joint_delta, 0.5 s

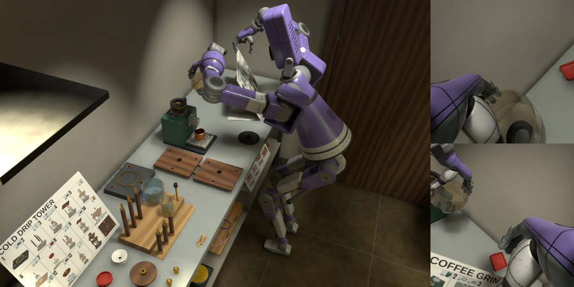R joints 150 73 -77 124 95 -92 44, 422 -251 384, 0 0 -100, 99 15 0, 61, tips 15 9 125, 24 84 125, 7 85 126, -10 41 66. L joints 137 24 -88 97 74 -77 60, 567 -15 294, 0 0 -100, -96 27 0, 96, tips 14 21 118, 22 -108 122, 4 -104 126, -12 -103 122. Torso joints 368. Base. Camera -195 1593 1313, 30 -71 -64, -92 -39 1

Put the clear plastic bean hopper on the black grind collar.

R499500500501500501500499t500500500i500500500r500500500 L528573544412568480329500t500495502i499507502m500507500r500500500 B500500500
